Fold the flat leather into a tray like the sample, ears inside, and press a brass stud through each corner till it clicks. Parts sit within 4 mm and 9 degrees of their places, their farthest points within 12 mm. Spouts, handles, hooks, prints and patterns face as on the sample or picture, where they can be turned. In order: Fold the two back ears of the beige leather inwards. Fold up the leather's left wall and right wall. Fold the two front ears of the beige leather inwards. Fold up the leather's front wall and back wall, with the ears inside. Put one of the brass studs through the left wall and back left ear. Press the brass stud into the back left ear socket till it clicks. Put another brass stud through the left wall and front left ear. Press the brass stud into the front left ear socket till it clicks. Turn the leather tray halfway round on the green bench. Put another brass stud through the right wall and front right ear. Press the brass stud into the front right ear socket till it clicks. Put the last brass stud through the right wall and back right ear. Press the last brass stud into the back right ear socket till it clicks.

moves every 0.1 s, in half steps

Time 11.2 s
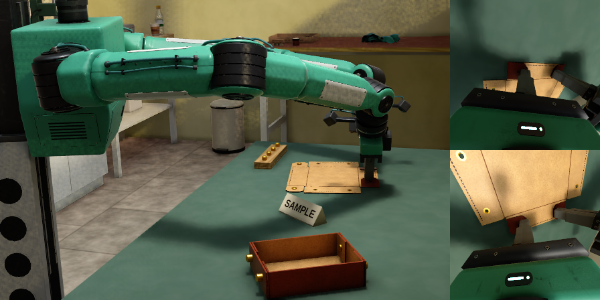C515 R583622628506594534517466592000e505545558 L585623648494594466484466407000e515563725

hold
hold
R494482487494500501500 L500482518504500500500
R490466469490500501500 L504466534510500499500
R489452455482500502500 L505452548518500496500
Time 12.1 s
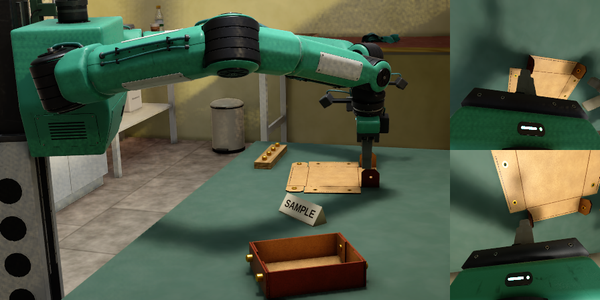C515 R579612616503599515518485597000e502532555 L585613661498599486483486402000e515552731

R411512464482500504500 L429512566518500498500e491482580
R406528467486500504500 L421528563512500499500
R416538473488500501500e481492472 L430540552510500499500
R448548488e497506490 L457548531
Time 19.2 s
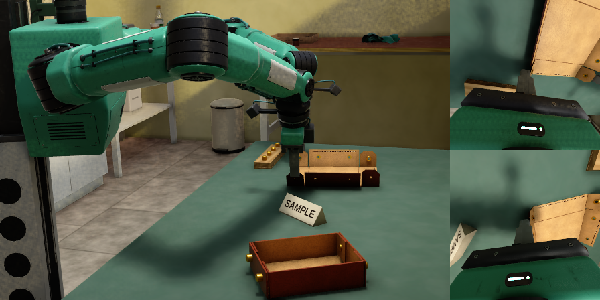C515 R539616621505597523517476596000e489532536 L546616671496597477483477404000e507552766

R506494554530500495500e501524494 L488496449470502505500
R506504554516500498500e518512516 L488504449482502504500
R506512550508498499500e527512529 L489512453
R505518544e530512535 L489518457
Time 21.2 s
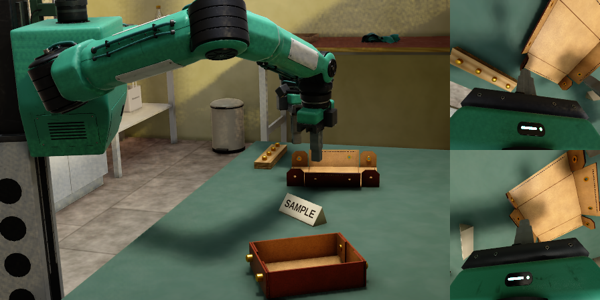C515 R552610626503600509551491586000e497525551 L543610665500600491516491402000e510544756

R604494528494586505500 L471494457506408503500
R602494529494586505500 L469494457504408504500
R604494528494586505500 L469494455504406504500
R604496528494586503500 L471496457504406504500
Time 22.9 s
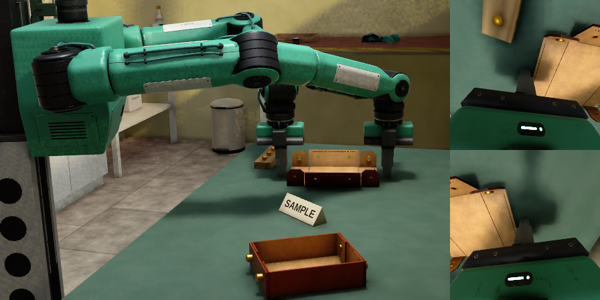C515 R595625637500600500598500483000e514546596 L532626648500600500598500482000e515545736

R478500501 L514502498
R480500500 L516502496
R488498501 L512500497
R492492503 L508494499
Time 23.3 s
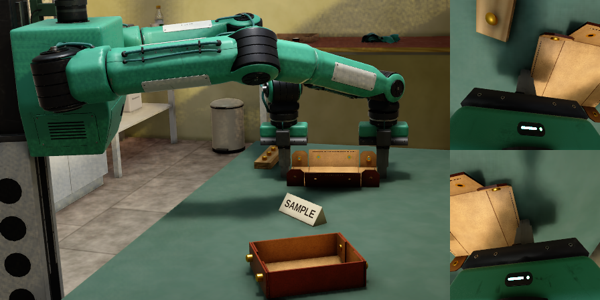C515 R592625638500600500598500483000e514544593 L534626647499600500598501482000e515546735

R494482501 L504486500
R490472501500500502500 L506474499500500496500
R484468504501500506500 L510466499499500494500
R475466507503500512500 L518462498496500486500
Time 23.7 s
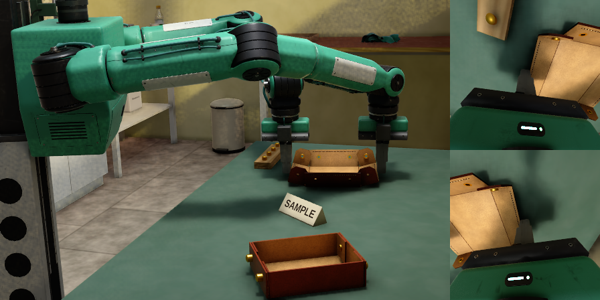C515 R592622637500600500598500482000e514541592 L534623647500600500598500482000e515544735

R469468508504500518500 L528466497496500480500
R463476508504500522500 L534472496496500478500
R461484509503500522500 L538480496498500480500
R465492508502500518500 L536490496498500482500
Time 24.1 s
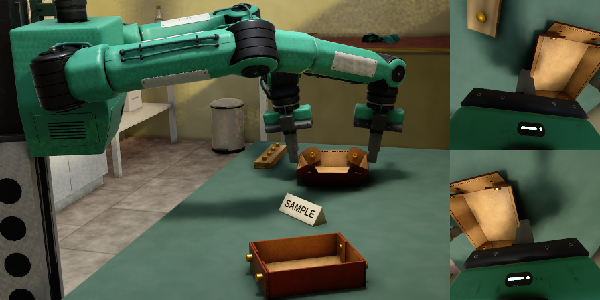C515 R586615639487599503597513482000e514540592 L540616646513599498597487482000e514539736

R468496506502500514500 L530494495496498484500
R478500504503500510500 L516496496
L504496500500500496500
hold
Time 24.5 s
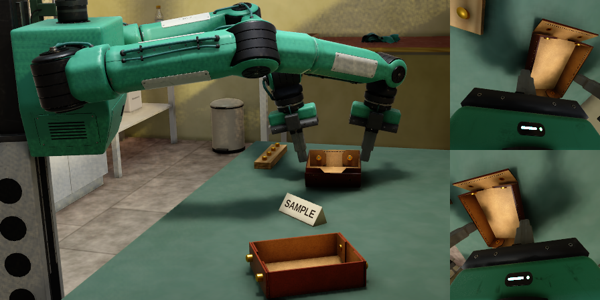C515 R582615639480598504596520482000e514540591 L545616645520598496597480483000e514539735

hold
R504500500 L490498501
R512500499 L480498504
R522498497 L472496505
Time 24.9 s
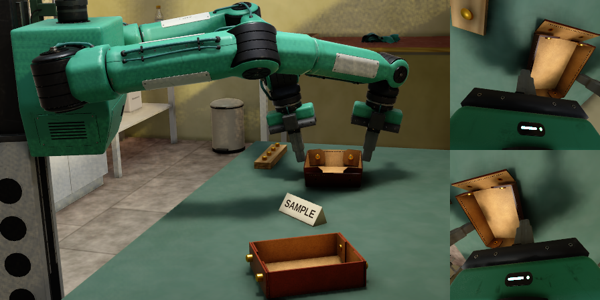C515 R583615639480598504596521483000e514541593 L543616646520598497596480483000e514538736

R526492497 L472488505
R522472497 L476470505
R514458498500500498510 L481456506
R504464502500500498507 L482460516
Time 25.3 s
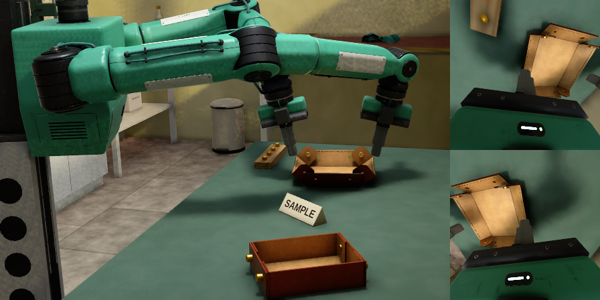C515 R588610638480598504596520483000e514542598 L538611647520598496596479483000e513535738

R497484506500500496510 L478474533500502500511
R493498513497500494500 L458486557506506497500e486478552
R492500515497500494508 L434492578510512497514e481474561
R490500519499500492500 L416494592513516494500e476472569
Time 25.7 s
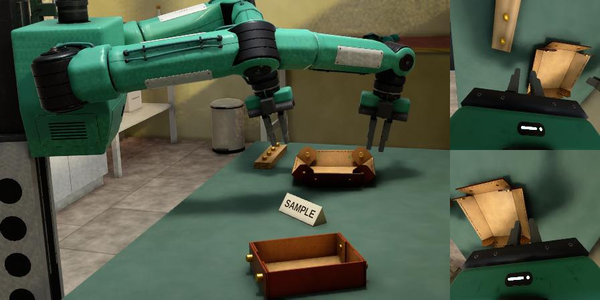C515 R588609641483598503597517482018e514540598 L530607658522598499595479478024e510530748

R490498521499500490509 L415494600515520494504e470474574
R491500523499500490500 L444496611523530489500e466474572
R491500525499500490508 L487498616533540486500e466474568
R493500523499500490500 L530496607540550483500e471476546
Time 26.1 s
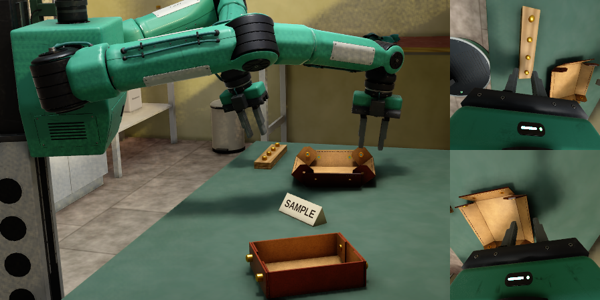C515 R587609646490599502598510482035e513537596 L519606680530595508586476455028e503524763

R492500521499500490507 L561496590546556481500e479476525
R492500519499500492500e497488510 L570494564550560478500e489474505
R492500519499500492505 L564496551550560478500e493478495
R492498517499500492500 L543514543542552481500e498492496
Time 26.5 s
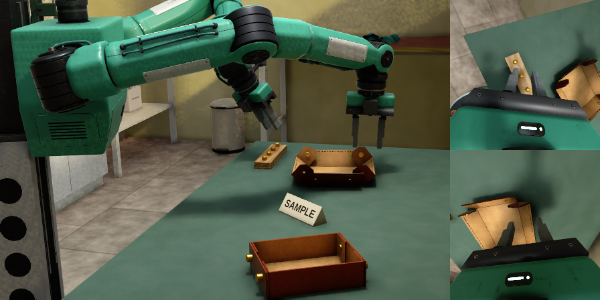C515 R586609650496600501598504482047e513533597 L532606696550584521556487418028e499518767

R493500513499500494503 L523536544534542484500e502508502
R495498511500500496500 L510542537523530487500
R495498509500500496500 L501534528515518492500e506532515
L498520514
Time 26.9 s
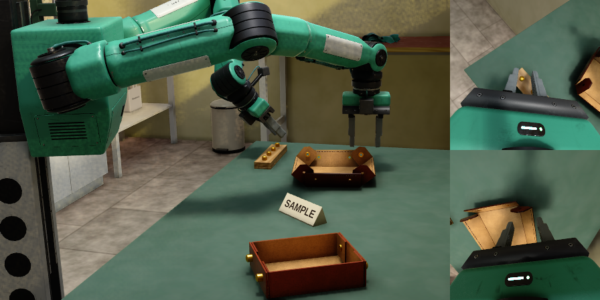C515 R585610653500600500598500482050e512532597 L536614703562575523535499406028e500521769

hold
hold
hold
hold
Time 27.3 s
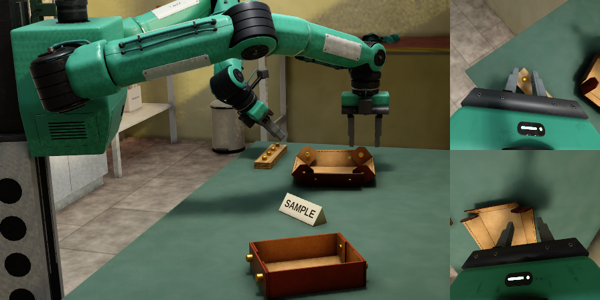C515 R585609653500600500598500482050e512531597 L536615704563575523534500406028e500523769

L498498498500502500500
hold
R498498496
hold
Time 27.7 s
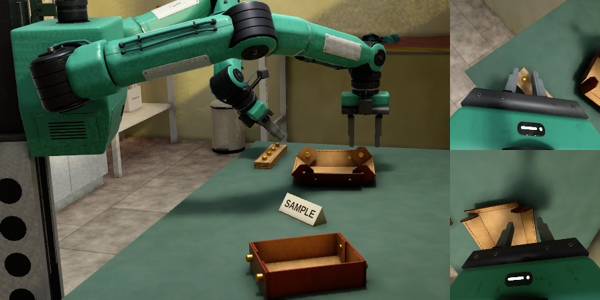C515 R585610653500600500598500482050e512531597 L536615704563575522533500406028e500523769

hold
hold
L498508498500500500497
L495518494
L495522494
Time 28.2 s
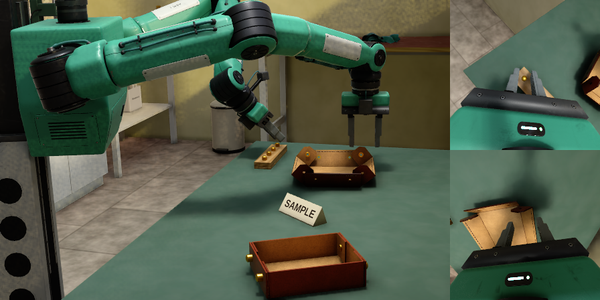C515 R585609653500600500598500482050e512531597 L535617704563575522533500406025e501524769

L498518498
L498514500
L498508500
L498504498
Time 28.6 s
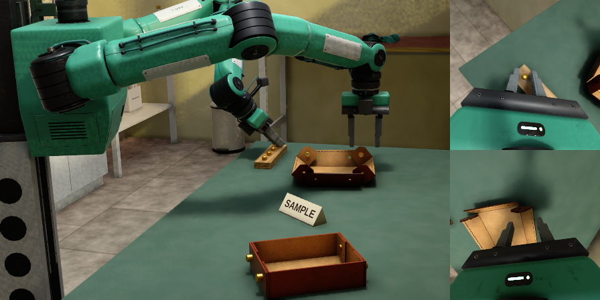C515 R585610653500600500598500482050e512531597 L535620703563575522533500406025e502527768

hold
hold
L498502498500500500475
hold
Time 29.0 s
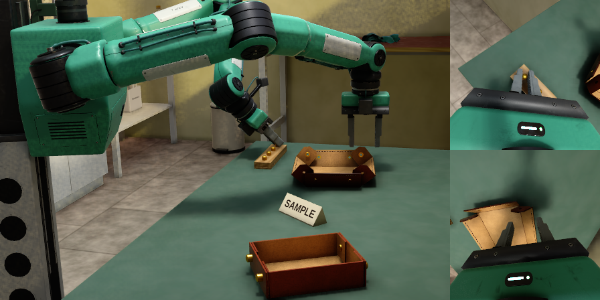C515 R585610653500600500598500482050e512531597 L535620703563574522534500406011e502527768

hold
hold
R498500500 L498500500
R502514500 L498492500
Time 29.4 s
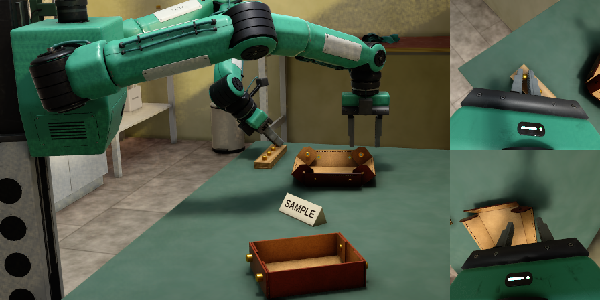C515 R585610653500600500598500482050e512531597 L535620703563574522533500406011e502527768

R506530499 L498480500
R504542500 L502464498498498502500e490478501
R500548498 L505454493494496505500e485470508
R496548498 L520448484482486516500e480474518
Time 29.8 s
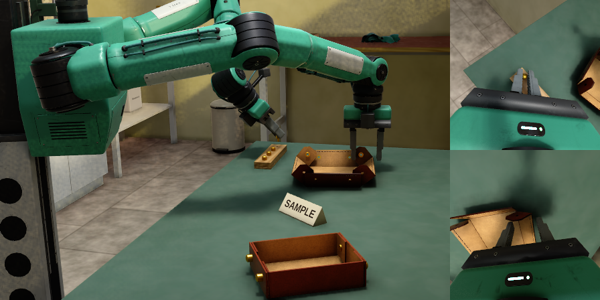C515 R586619653500600500598500482050e513537599 L536613703560577522536498407011e500523769

R492540499 L537448476467478528500e478488533
R484518502 L547462470456472537500e484508534
R478498503500500500490 L548482466452470540500e495530527
R478486501 L550496462450468540500e506544515
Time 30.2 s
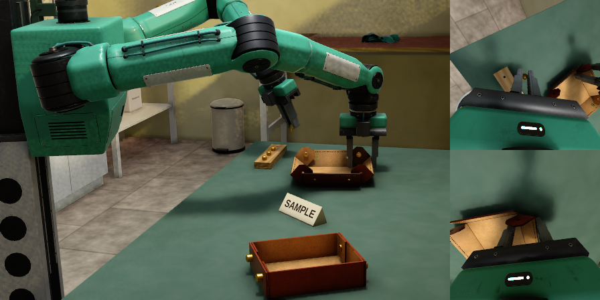C515 R583623653500600500598500482040e514538598 L546607696534594505557484419011e496523775

R480486500500500500470 L551500456450468540500
R490490499 L553500452452468538500
R496496500500500500492 L553500452452470538500
R502496498 L553498454452470540500
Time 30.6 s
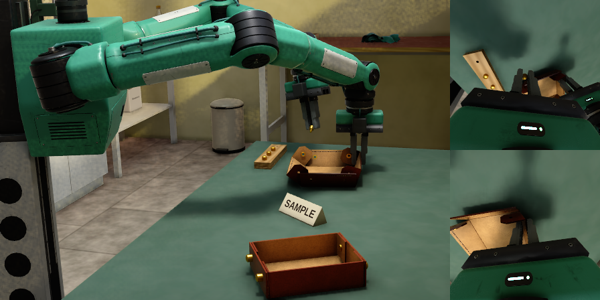C515 R582621654500600500598500482011e513536596 L558607686508597476579479442011e500534775

R502496498500500500497 L555498453450468540500
R500494498 L555502453450468540500
R498494498500500500495 L553510456452468540500
L550528460456470535500
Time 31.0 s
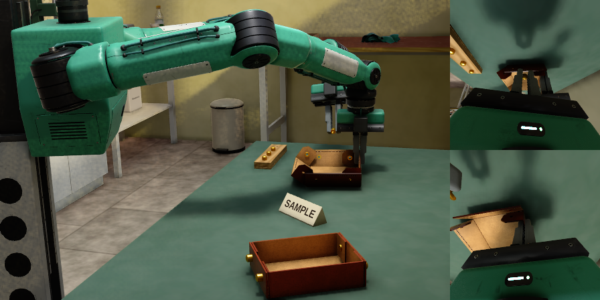C515 R582620654500600500598500482002e513536596 L570608677490582444594489468011e505549770

L544546463461474531500
L535550472468480524500
R498500498 L524540479478486517500
L511520489489492509500
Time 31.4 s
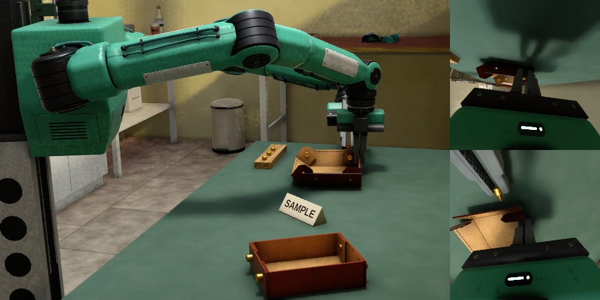C515 R582620653500600500598500482002e513536596 L578617672487567427598500482011e507565763

hold
hold
hold
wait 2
L498498496
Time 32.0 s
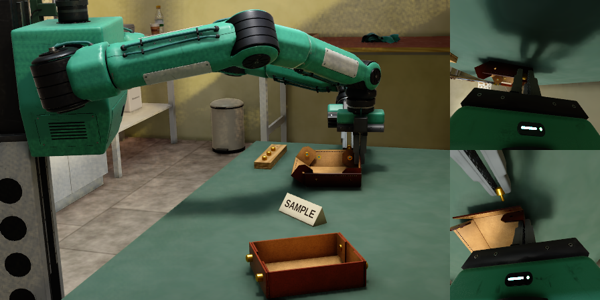C515 R582620653500600500598500482002e513536596 L578618672487567427598501483011e507566763

L497498494
hold
hold
hold
L495510494502500498500
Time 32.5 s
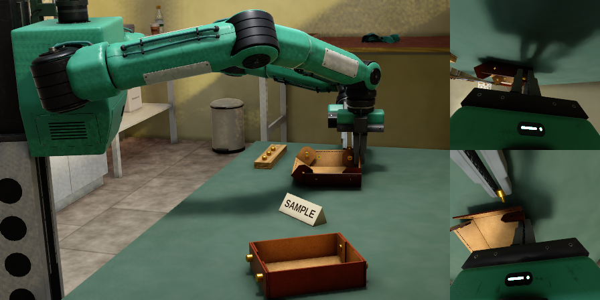C515 R582620653500600500598500482002e513536596 L578618671487567427598500483011e507566762

L497520488504500498500
L496518482
L496510480502498500500
L494504485
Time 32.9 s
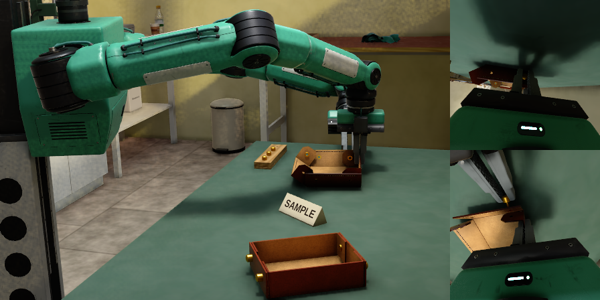C515 R582620653500600500598500482002e513536596 L577621668488568428599500483011e508567760

L495498489
L495496489
L497494488
L497494488
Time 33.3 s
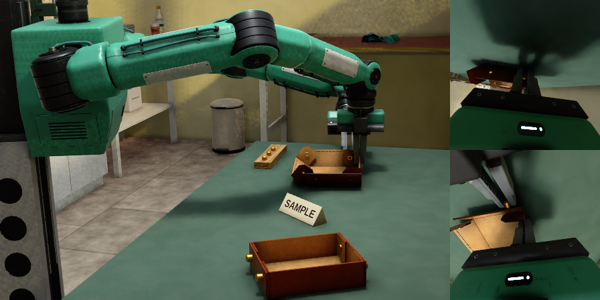C515 R582620653500600500598500482002e513536596 L577621666488568428599500483011e508567759

L497492490
L495494491
L495494489
L495496489
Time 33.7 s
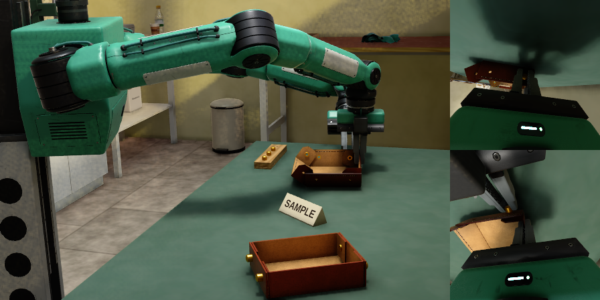C515 R582620653500600500598500482002e513536596 L576620664488568428599500483011e509566759

L495496489
L495496491
L497496490
hold
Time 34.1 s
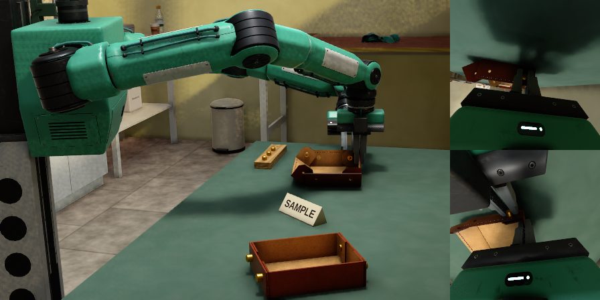C515 R582620653500600500598500482002e513536596 L576620662488568428599500483011e509566758

hold
hold
L498498498500500500532
hold
hold
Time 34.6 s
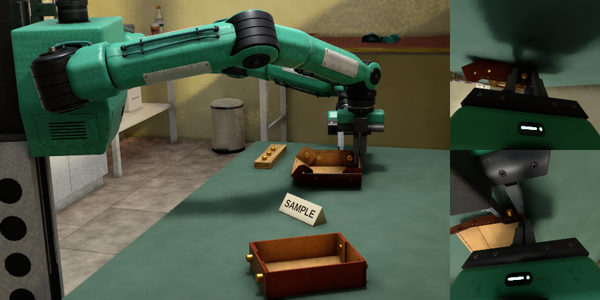C515 R582620653500600500598500482002e513536596 L576620662488568428599500483041e509566757

hold
L496498500500492500500
L494498505500476500500
L491498509498464498500
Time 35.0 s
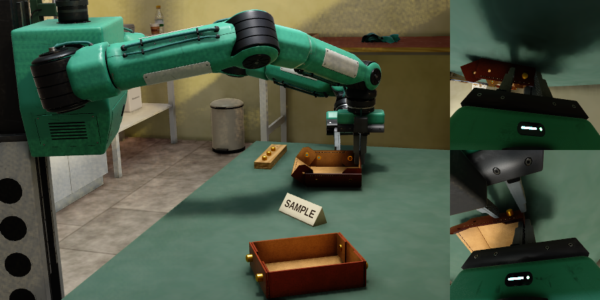C515 R582621653500600500598500482002e513536596 L576620662490568428599501487043e508565760

L485496512498460498500
L479498510500468500500
L473498507
L474498503500500500500
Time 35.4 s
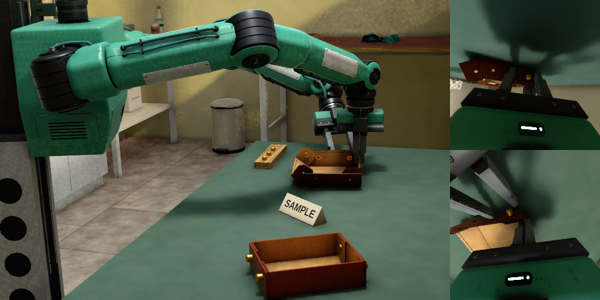C515 R582620653500600500599500483002e513536596 L572620665509568427599500512043e504561770

L480500500500508500500
R498498500500500500535 L488498497500510500500
hold
hold
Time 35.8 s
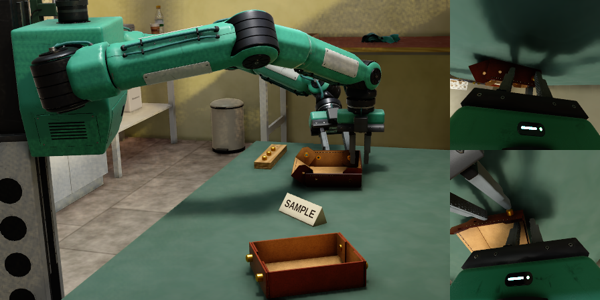C515 R582620654500600500598501483032e513536597 L570620665505568427600500507043e504562771

hold
R498500500 L498498498500508500500
R498504504 L498500498500520500500
R499508508 L500500500500528500500
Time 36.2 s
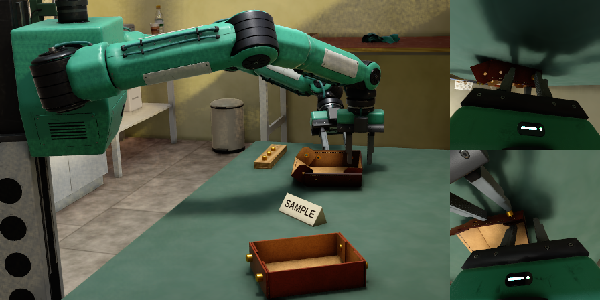C515 R582621654500600500598500483037e513536597 L570620665502568427600500503043e505563769

R499506508 L500498502500532500500
R499502508500502498500 L498496498500528500500
R501500510502504498500 L497496492500516500500
R500500514504504500500 L494496485498508500500
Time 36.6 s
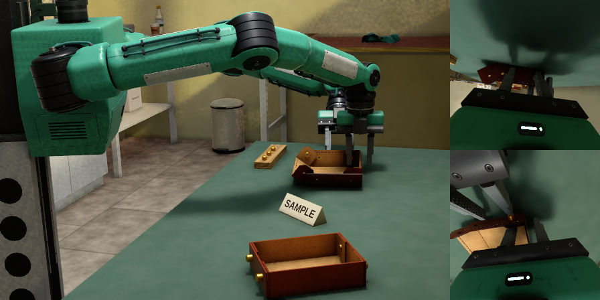C515 R583622655500600500598500482037e514537599 L570620666487568428599500483043e507566764

R500500518504504500500 L492498481
R501500522506504499500 L491498477496506500500
R499500528506506497500 L491498471496508500500
R499500528 L488500469
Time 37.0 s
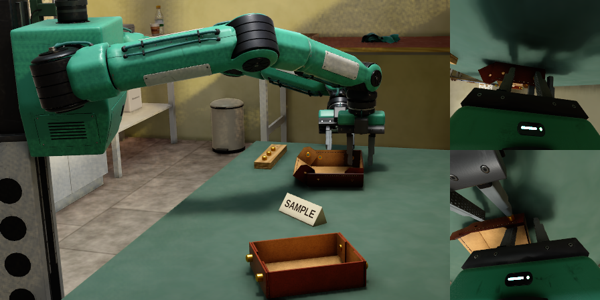C515 R583622655500600500598500480037e514538599 L571620666486567427598500481043e507566764

hold
L486500469
hold
R497498527508504499500
hold
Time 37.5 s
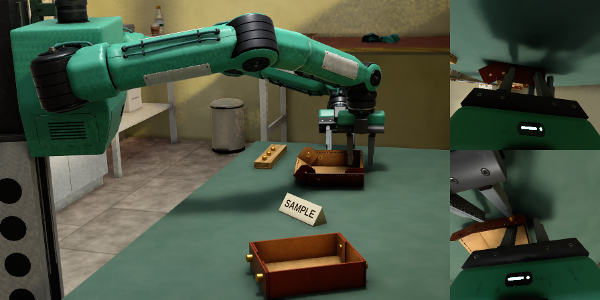C515 R583622656500600500598500480037e514538599 L571620666487568428598500482043e507566764

hold
R496498517502500500500 L490502479498502500500
R495498509500496500500 L490502487500498500500
R492498501 L493502495502500500500
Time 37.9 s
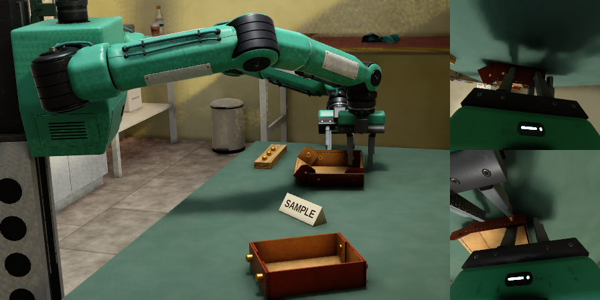C515 R583622656500600499598500482037e514538600 L571620666488568428599500483043e506566765

R491498495502500500500 L496498502
R493492491 L498490518
R497484490 L498478536502502498489
R497470492 L485452542515510486500
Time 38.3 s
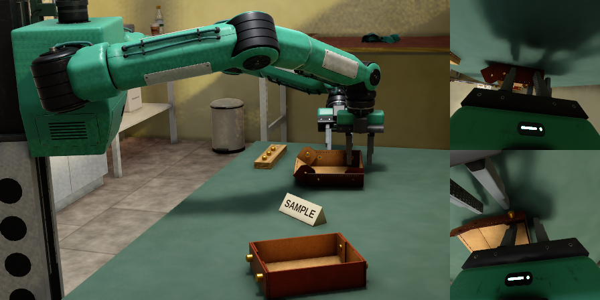C515 R582621654500600500598500483037e513536598 L570619669488569428599500483032e506565767

R495458494 L466432538529520475496
R491446495 L451434530541528467500
R483446496500500500503 L445456528546530465500
R468460502 L441478533548532460500e487410510
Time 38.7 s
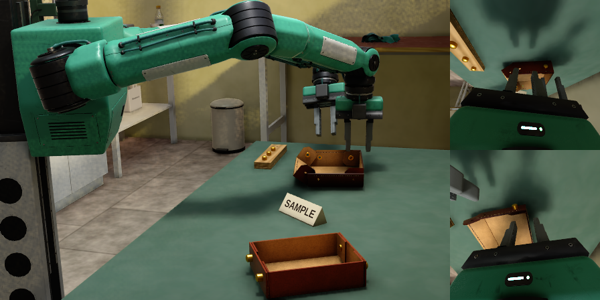C515 R581611654500600500598500482039e512530595 L562607677494587450592486464028e503547773

R450478506500500500504 L441494543548532460500e483422512
R439492509 L437500551548532460500e479428512
R435498510 L434500556550532460500e477434513
R435500510 L435498552548532462500
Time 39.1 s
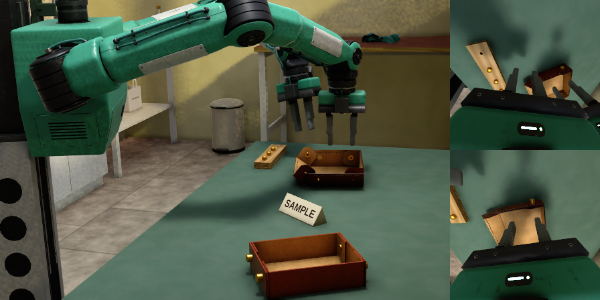C515 R571609655500600500598500482043e510523590 L551607685511597478577478441028e498530777

R437500509500500500505 L438496539548532462500
R439500509 L442496525548530460500
R439500509 L449498512550530460500
R444500506 L458512501548530462500
